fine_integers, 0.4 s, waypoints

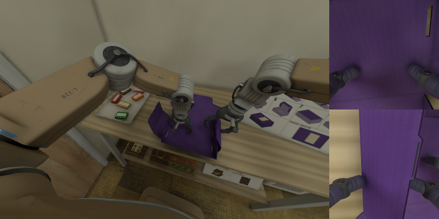R 459 -97 92, 5 17 -98, -2 99 17, 53, tips 0 -32 136, 0 38 138. L 461 65 15, 17 -2 -98, 11 99 0, 66, tips 0 41 142, 0 -41 142. Base. Head 19 45. Camera 102 28 519, 67 23 -71, 33 -94 0
45928,-9657,9211,-221,30819,2587,5320,0,-3208,13626,0,3771,13843,46135,6484,1497,1568,29620,-194,6566,0,4080,14195,0,-4146,14249,0,0,0,3378,7859

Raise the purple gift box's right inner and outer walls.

45994,-15877,12180,-235,30832,2670,5882,0,-3829,13762,0,3762,13851,46080,6324,362,1614,29651,-129,8669,0,4592,14298,0,-5713,14361,-1,3,3,3357,7862
